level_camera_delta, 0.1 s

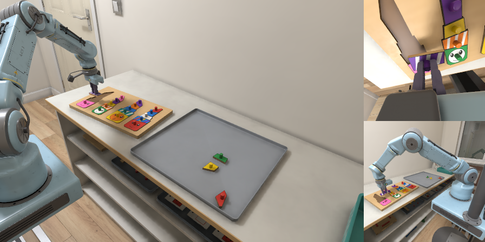R -413 552 1086, 6 100 -3, 74 -7 -67, 11. Base. Camera 637, 2 55 83, 100 -4 0

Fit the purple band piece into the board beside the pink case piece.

R473515514499482500489 B500500500
